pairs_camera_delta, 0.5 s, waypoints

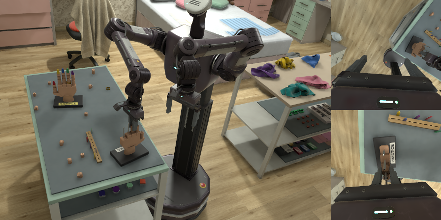R -158 81 1482, -10 80 59, -62 -51 60, 21. L 62 25 1190, -10 80 59, -80 -42 43, 110. Base. Camera 1978, 10 -80 -59

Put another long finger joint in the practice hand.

R: position x=-1 y=+6 z=+5 rotation rx=+0.0 ry=+0.0 rz=+0.1 grip=+12 | L: position x=+0 y=+0 z=+0 | base forward=+0 left=+0 turn_left=+0.0
